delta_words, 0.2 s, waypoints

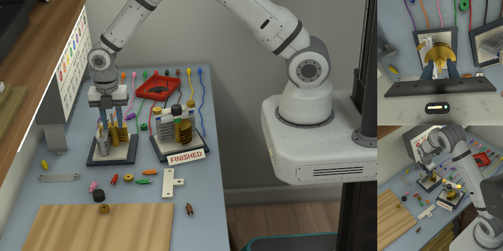R -281 823 1385, -1 100 0, 100 1 -1, 33. Base. Camera 924, -3 52 85, 100 6 0

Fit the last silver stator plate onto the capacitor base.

R up 19 tipaway 0
